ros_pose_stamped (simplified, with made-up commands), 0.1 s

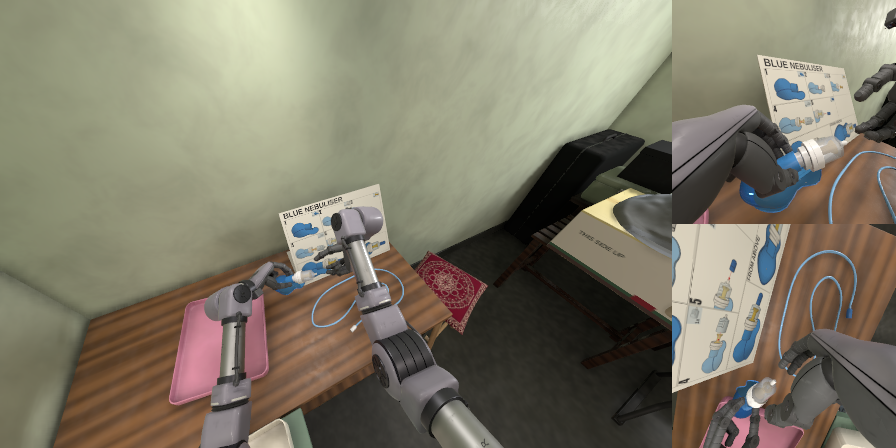R 666 -74 192, 10 86 -50, -9 -50 -86, 54, tips 15 12 125, 24 81 126, 5 81 125, -11 40 66, -27 37 59. L 680 49 126, 6 -71 -71, -97 11 -20, 20, tips 15 -27 124, 22 -63 125, 5 -62 125, -12 -43 56, -28 -40 51. Base. Head -13 44. Camera 240 -18 787, 70 -16 -70, -22 -98 0
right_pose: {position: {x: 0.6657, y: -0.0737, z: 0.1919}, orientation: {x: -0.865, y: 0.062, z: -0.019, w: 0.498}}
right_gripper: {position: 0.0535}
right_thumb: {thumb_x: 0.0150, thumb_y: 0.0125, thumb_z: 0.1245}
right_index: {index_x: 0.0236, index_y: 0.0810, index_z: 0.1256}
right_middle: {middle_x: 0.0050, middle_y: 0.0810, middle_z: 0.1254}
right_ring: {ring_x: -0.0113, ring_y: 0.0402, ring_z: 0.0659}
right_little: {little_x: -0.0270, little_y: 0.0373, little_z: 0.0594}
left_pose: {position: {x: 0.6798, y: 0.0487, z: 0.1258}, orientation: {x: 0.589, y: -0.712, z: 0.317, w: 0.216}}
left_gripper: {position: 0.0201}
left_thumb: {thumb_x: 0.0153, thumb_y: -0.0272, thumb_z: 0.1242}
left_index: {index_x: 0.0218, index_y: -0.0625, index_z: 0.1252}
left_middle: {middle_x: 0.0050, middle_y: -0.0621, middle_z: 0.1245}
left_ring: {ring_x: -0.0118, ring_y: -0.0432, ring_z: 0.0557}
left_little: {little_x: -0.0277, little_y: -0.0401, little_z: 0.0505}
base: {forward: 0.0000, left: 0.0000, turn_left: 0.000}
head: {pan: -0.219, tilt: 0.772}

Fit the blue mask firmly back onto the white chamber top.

right_pose: {position: {x: 0.6635, y: -0.0618, z: 0.1703}, orientation: {x: -0.836, y: 0.044, z: -0.048, w: 0.544}}
right_gripper: {position: 0.0538}
right_thumb: {thumb_x: 0.0151, thumb_y: 0.0126, thumb_z: 0.1245}
right_index: {index_x: 0.0236, index_y: 0.0812, index_z: 0.1256}
right_middle: {middle_x: 0.0050, middle_y: 0.0811, middle_z: 0.1254}
right_ring: {ring_x: -0.0115, ring_y: 0.0401, ring_z: 0.0657}
right_little: {little_x: -0.0273, little_y: 0.0377, little_z: 0.0593}
left_pose: {position: {x: 0.6793, y: 0.0490, z: 0.1256}, orientation: {x: 0.588, y: -0.712, z: 0.316, w: 0.216}}
left_gripper: {position: 0.0056}
left_thumb: {thumb_x: 0.0205, thumb_y: -0.0635, thumb_z: 0.1090}
left_index: {index_x: 0.0200, index_y: -0.0438, index_z: 0.1181}
left_middle: {middle_x: 0.0050, middle_y: -0.0455, middle_z: 0.1167}
left_ring: {ring_x: -0.0116, ring_y: -0.0426, ring_z: 0.0559}
left_little: {little_x: -0.0275, little_y: -0.0400, little_z: 0.0508}
base: {forward: 0.0000, left: -0.0002, turn_left: 0.000}
head: {pan: -0.217, tilt: 0.773}
